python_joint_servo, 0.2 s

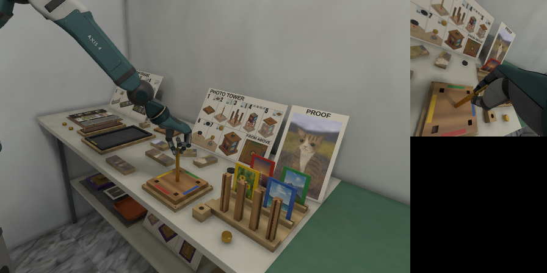R joints 86 39 104 0 6, 117 -602 153, 7 0 -100, -3 -100 0, 0, tips 12 35 124, 18 56 125, 7 44 71. Torso joints 745. Base. Camera -644 -469 535, 88 -26 -39, -26 -96 5
arm.servo_j([1.507, 0.672, 1.809, 0.008, 0.113])
arm.gripper.move(0.000)
arm.move_thumb(0.012, 0.035, 0.124)
arm.move_index(0.018, 0.056, 0.125)
arm.move_middle(0.007, 0.044, 0.071)
torso.move(0.745)
base.move(0.000, 0.000, 0.000)

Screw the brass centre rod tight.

arm.servo_j([1.506, 0.671, 1.809, 0.009, 0.113])
arm.move_thumb(0.019, 0.047, 0.120)
arm.move_index(0.019, 0.045, 0.121)
